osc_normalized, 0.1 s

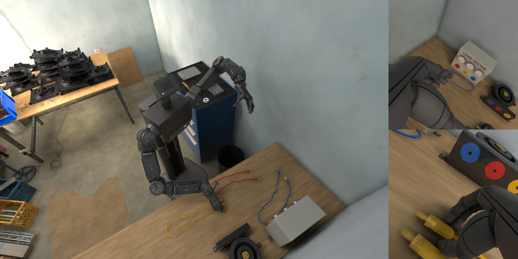R 570 -135 13, 12 15 -98, 94 -35 6, 24, tips 12 21 104, 20 57 105, 5 58 105, -8 34 56, -18 33 50. L 443 227 560, 20 -82 -54, -83 -43 36, 81, tips 13 10 103, 18 -89 104, 3 -89 105, -11 -90 102, -24 -88 86. Base. Camera 777 -468 1296, -47 43 -77, 75 66 -8

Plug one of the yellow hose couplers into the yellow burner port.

[0.003, 0.008, -0.004, 0.000, 0.000, 0.000, 0.39, 0.000, 0.000, 0.000, 0.000, 0.000, 0.000, 0.000, 0.000, 0.000, 0.000, 0.000, 0.000, 0.000, 0.000, 0.000, -0.003, 0.001, 0.001, 0.000, 0.000, 0.000, -1.00, 0.000, 0.000, 0.000, 0.000, 0.000, 0.000, 0.000, 0.000, 0.000, 0.000, 0.000, 0.000, 0.000, 0.000, 0.000, 0.000, 0.000, 0.000]
